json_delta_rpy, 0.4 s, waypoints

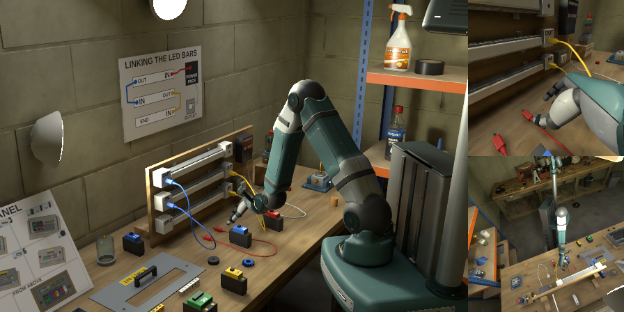R 305 -497 50, 64 -23 -73, -34 -94 0, 22, tips 15 21 124, 15 73 125, 6 43 74. Base. Camera 581 1018 822, -17 -93 -33, -98 18 0

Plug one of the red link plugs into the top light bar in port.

{"arm": {"position": {"x": 34.1, "y": -10.0, "z": -38.8}, "rotation": {"roll": 0.1, "pitch": 0.0, "yaw": 2.8}, "thumb": {"thumb_x": 0.1, "thumb_y": 0.1, "thumb_z": 0.0}, "index": {"index_x": -0.1, "index_y": -0.7, "index_z": -0.1}, "middle": {"middle_x": 0.0, "middle_y": 0.0, "middle_z": 0.1}}}
